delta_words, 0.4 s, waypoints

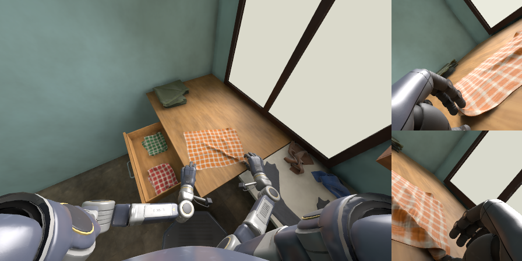R 300 719 339, 0 80 60, 0 -60 80, 22, tips 15 27 125, 21 66 126, 4 62 126, -12 63 122, -28 66 110. L -17 719 281, 5 80 60, -6 60 -80, 21, tips 15 -27 125, 24 -65 125, 6 -62 125, -10 -41 65, -21 -39 58. Base. Head 0 52. Camera 1508, 0 79 62, 100 0 0

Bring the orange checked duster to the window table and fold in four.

R down 1 near 1 tipnear 1 open 3t500499500i500501500m500505500r499504500l501504499 L left 1 near 1 tipnear 1 open 4t500501500i500498500m500496501r500500501l500500501 B500500500
